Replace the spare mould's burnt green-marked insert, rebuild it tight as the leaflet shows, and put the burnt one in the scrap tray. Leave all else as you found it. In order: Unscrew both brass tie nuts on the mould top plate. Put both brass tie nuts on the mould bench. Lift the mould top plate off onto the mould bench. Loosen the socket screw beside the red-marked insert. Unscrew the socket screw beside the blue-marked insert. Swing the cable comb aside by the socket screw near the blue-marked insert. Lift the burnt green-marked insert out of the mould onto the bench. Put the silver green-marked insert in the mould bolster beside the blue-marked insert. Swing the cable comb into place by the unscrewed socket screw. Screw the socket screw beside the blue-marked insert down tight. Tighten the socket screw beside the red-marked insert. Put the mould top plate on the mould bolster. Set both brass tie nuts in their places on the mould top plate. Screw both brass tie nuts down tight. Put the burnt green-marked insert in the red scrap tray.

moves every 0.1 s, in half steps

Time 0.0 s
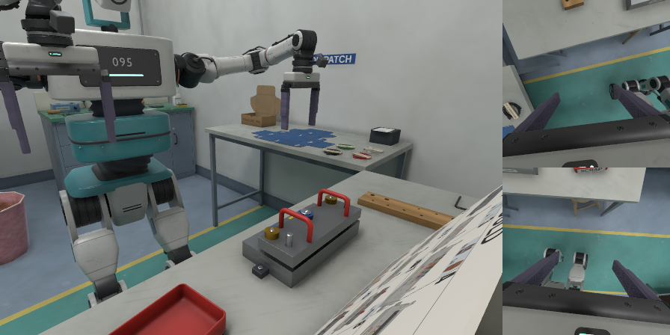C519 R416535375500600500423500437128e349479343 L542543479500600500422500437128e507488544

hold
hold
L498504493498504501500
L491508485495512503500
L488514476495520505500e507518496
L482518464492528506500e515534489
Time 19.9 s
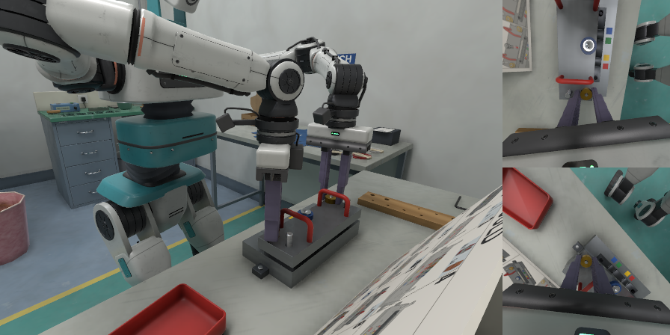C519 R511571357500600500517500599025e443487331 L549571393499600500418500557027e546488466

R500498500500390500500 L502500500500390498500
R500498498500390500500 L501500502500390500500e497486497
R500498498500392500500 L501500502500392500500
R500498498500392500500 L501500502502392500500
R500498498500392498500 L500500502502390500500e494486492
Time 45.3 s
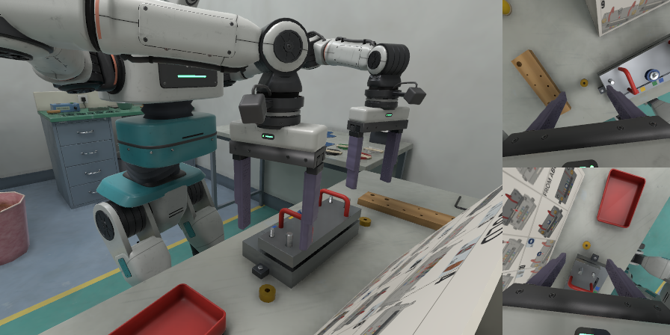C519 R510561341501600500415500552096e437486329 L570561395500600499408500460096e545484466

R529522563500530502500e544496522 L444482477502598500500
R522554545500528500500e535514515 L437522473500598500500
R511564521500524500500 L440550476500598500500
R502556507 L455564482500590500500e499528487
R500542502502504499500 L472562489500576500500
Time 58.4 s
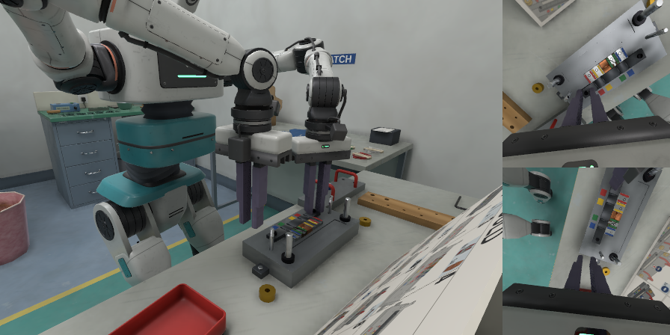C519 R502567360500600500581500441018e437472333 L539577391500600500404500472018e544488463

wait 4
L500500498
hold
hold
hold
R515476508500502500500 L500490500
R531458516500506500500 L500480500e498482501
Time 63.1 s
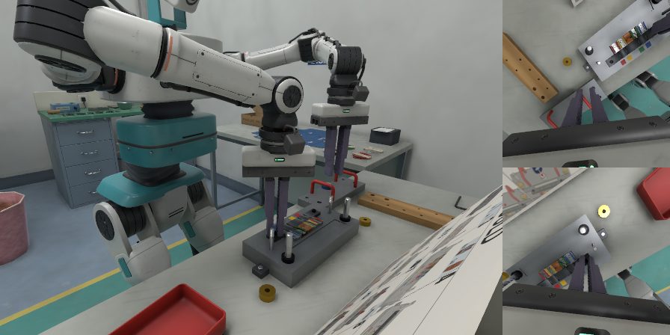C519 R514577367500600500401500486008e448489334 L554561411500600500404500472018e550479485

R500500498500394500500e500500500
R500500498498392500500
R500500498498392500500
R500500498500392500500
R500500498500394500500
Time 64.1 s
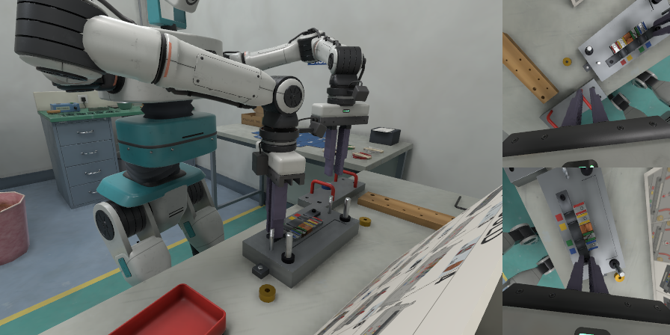C519 R513577366500600500528500404012e448492334 L554561411500600500404500472018e550479485

R500500502500588500500
R501500502500606500500e501488502
R502500500500608500500
R500498500500608500500
R500500500500610500500
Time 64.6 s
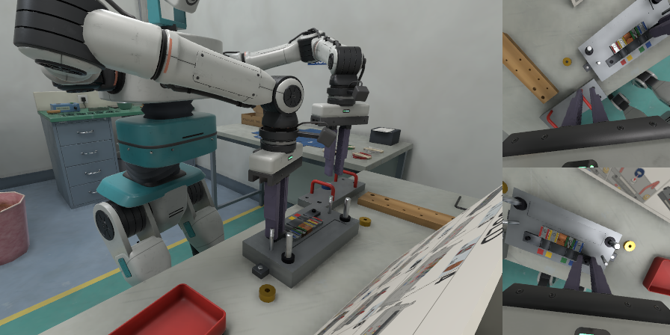C519 R514577366500600500439500421018e448490334 L554561411500600500404500472018e550479485

R500500500500610500500
R500500500500608500500
R500500500500608500500e501490502
R500500500502610500500
R500500500502610500500
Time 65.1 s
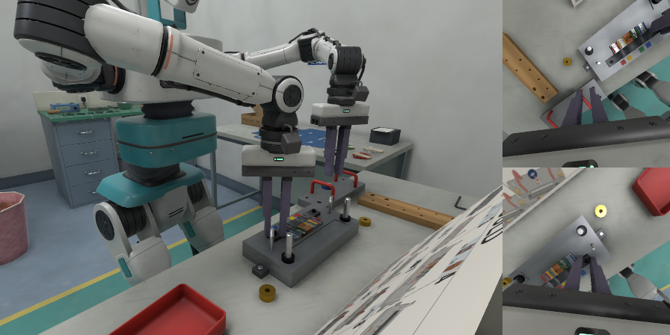C519 R514577366500600500400500502018e449488334 L554561411500600500404500472018e550479485

R500500500500608500500e501490502
R500500500500608500500
R500500502500610500500
R500500500500610500500
R500500500500608500500e503486505
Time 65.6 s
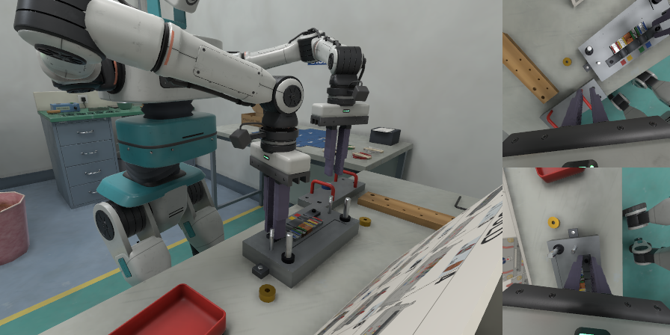C519 R514577366500600500461500592018e449487335 L554561411500600500404500472018e550479485

R500500500500608500500
R500500500500610500500
R500500500500610500500
R500500500500608500500
R500500500500608500500e503486505
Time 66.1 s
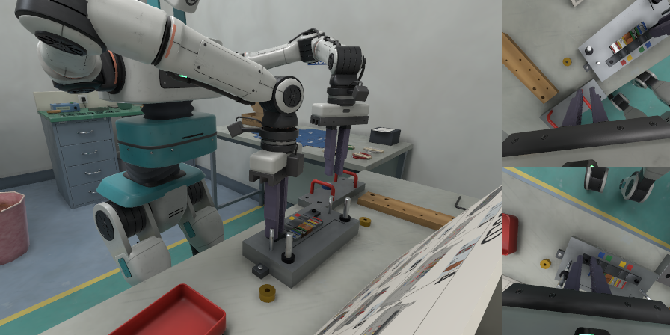C519 R514577366500600500559500581018e450484336 L554561411500600500404500472018e550479485

R500500500500610500500
R500500500500610500500
R500500502500608500500
R500500500500608500500e504484507
R500500500500610500500
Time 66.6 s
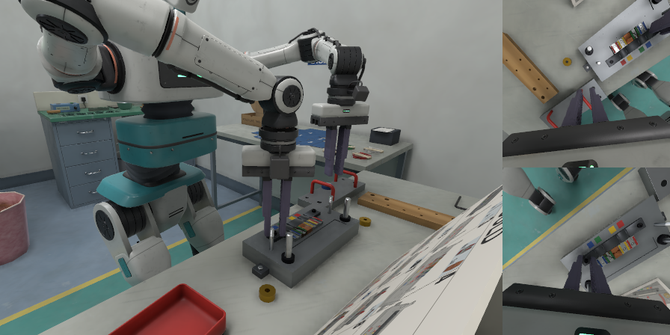C519 R514577366500600500600500490018e451480337 L554561411500600500404500472018e550479485

R500498500500610500500
R500500500502602500482
R500500500502566500500
R500500500500526500500
R500500500500506500500
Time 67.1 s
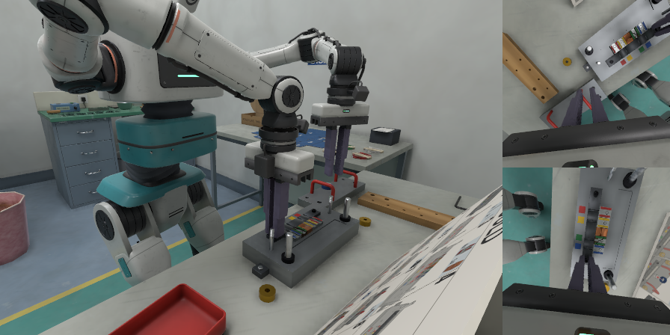C519 R513577366500600500568500427009e451478339 L554561411500600500404500472018e550479485

hold
hold
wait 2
R500500500500454500500
R500500500500408500500e500508498
R500500500498392500500
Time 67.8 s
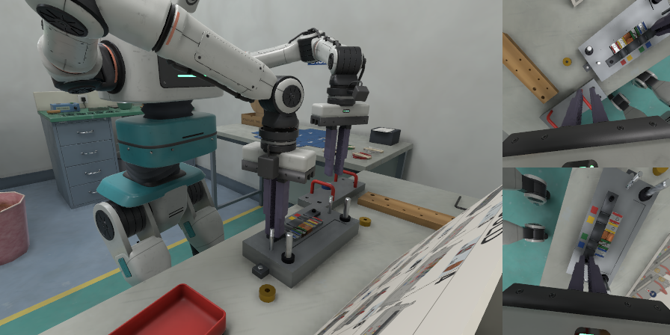C519 R514577366500600500589500454009e451479338 L554561411500600500404500472018e550479485

R500500500498392500500
R500500500500392500500
R500500500500390500500
R500500500500390500500
R500500500500392500500
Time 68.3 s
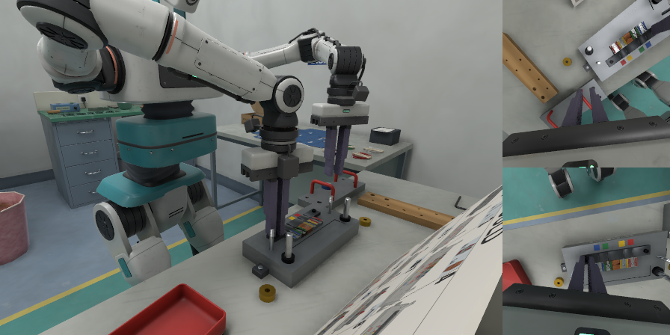C519 R514577366500600500590500544009e450483336 L554561411500600500404500472018e550479485

R500500500500392500500e499506498
R500500500500390500500
R500500500500390500500
R500500500500392500500
R498500500500392500500
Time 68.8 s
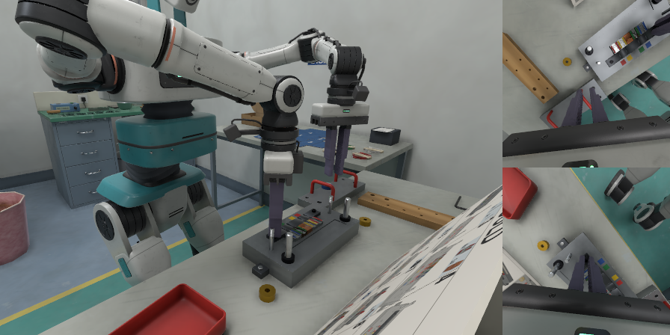C519 R514577366500600500508500600009e449486335 L554561411500600500404500472018e550479485

R498500500500390500500e499506498
R498500500500390500500
R500500500500392500500
R500500498500392500500
R500500498500390500500
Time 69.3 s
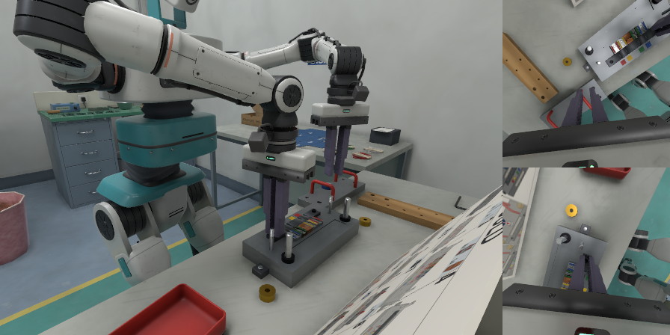C519 R514577367500600500418500558009e449488334 L554561411500600500404500472018e550479485

R500500498500390500500e500502500
R500500498500392500500
R500502498498392500500
R500502498498390500500
R500502498500390500500
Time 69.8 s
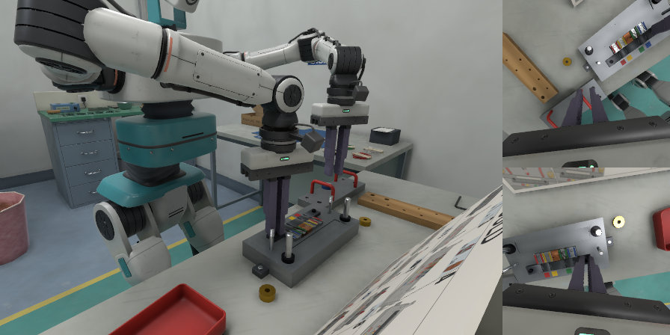C519 R514577367500600500414500450009e448490334 L554561411500600500404500472018e550479485

R500502498500392500500e500502500
R500502498498392500500
R500502498499390498500
R500502498500390500500
R500502498500398500510
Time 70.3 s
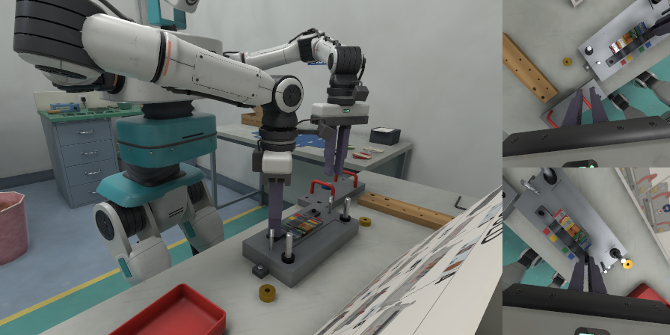C519 R513577366500600500500500400009e448492334 L554561411500600500404500472018e550479485

R500502498500434500509
R500502500500482500500
R500502500500540500500e503490503
R500502500500586500500
R502500500500606500500
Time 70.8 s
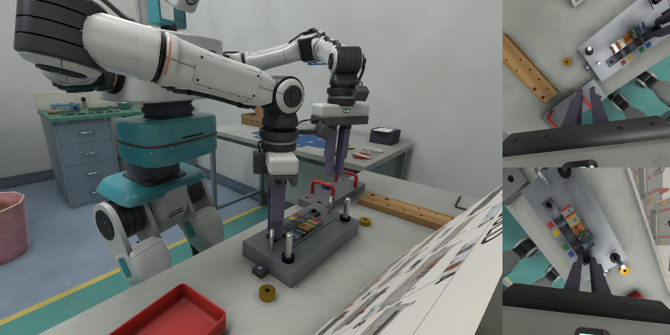C519 R514577366500600500496500400018e448491334 L554561411500600500404500472018e550479485

R500500500500608500500
R500498500500608500500
R500500500500610500500
R500500500500610500500e501490502
R500500500500610500500
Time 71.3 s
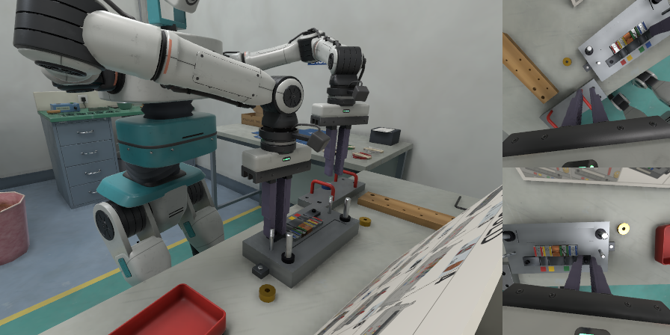C519 R514577366500600500412500453018e448490334 L554561411500600500404500472018e550479485

R500500502500608500500
R500500502500608500500
R500500500500610500500e501490502
R500500500502610500500
R500500500502608500500
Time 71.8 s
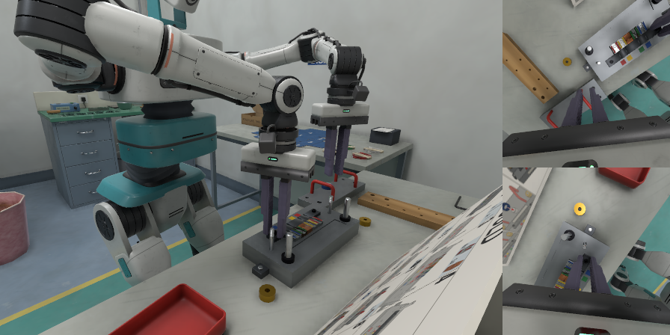C519 R513577366500600500410500543018e449488335 L554561411500600500404500472018e550479485

R500500498500608500500e501490502
R502500500500610500500
R500500502500610500500
R500500500500608500500
R500500500500608500500e503486505
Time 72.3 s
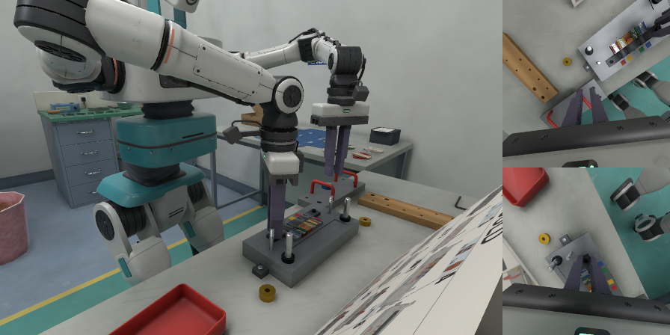C519 R514577366500600500501500600018e449486335 L554561411500600500404500472018e550479485

R500500500500610500500
R500498500500610500500
R500500500500608500500
R500500500500608500500
R500500500500610500500e504484507
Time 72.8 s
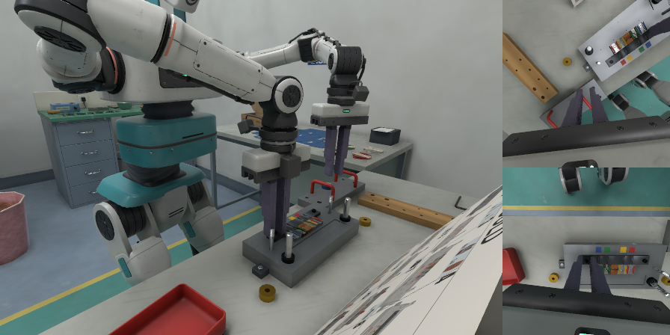C519 R514577366500600500581500559018e450483336 L554561411500600500404500472018e550479485

R500500500500610502500
R500500500500608502500
R500500500500608500500
R500500500500610500500
R500500500500602500482
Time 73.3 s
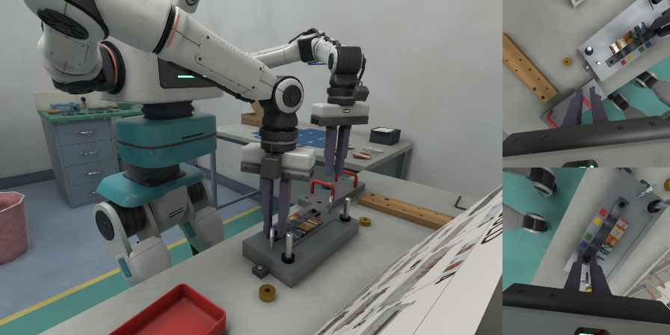C519 R513577366500600500587500451018e451479338 L554561411500600500404500472018e550479485

R500500500500566500500e504486507
R500500502500528500500
R500500500
hold
hold
hold
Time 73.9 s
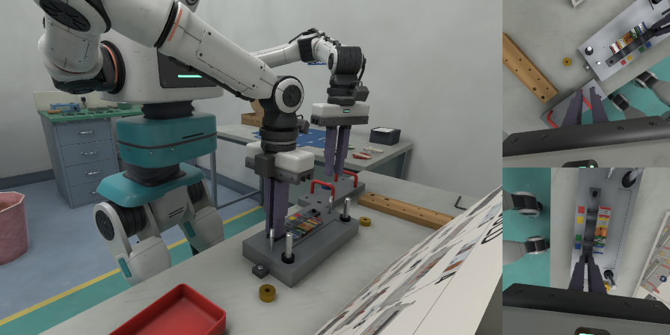C519 R514577366500600500568500426008e451477339 L554561411500600500404500472018e550479485

hold
R500500500500454500500
R500500500500408500500
R500500500500392500500
R500500500500390500500
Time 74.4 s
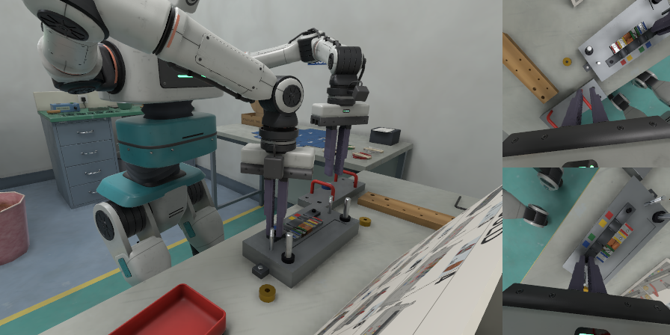C519 R514577366500600500599500483008e451480338 L554561411500600500404500472018e550479485

R500500500500390500500
R500500500500392500500
R500500500500392500500e495508495
R500500500500390500500
R500500500500390500500
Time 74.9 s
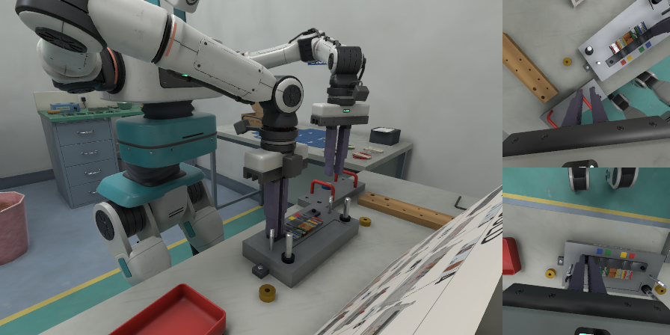C519 R514577366500600500564500576008e450483336 L554561411500600500404500472018e550479485

R500500500500392500500
R500500500500392500500
R500500500500390500500e497504497
R500500500500390500500
R500500500500392500500
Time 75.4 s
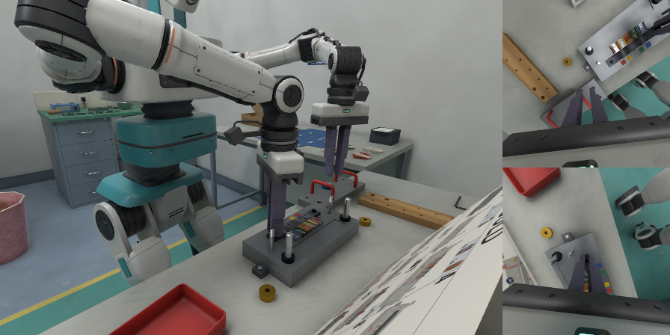C519 R514577366500600500467500594008e449486335 L554561411500600500404500472018e550479485

R500500500500392500500
R500500500500390500500
R500500500500390500500e500502500
R500498500500390500500
R500498500500390500500
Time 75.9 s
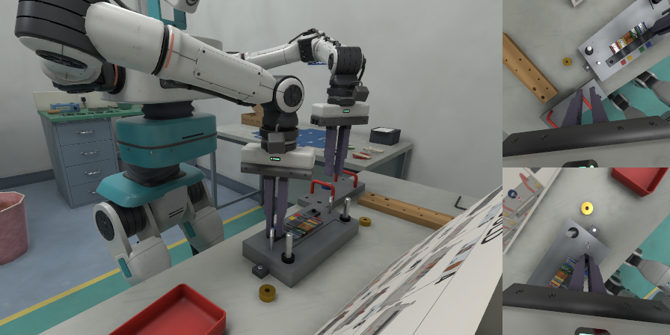C519 R514577366500600500404500529008e449488335 L554561411500600500404500472018e550479485

R500498500500392500500
R500498500500392500500
R500498500500390500500e497504497
R500498500500390498500
R500498500500392500500
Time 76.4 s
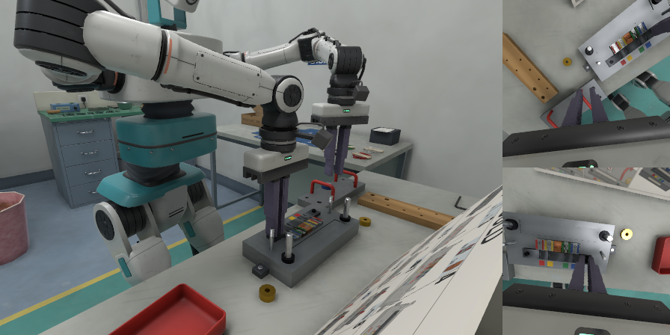C519 R514577366500600500433500425008e448490334 L554561411500600500404500472018e550479485

R500498500500392500500e500502500
R500498500500390500500
R500498500500390500500
R500498500500398500510
R500498500500434500500
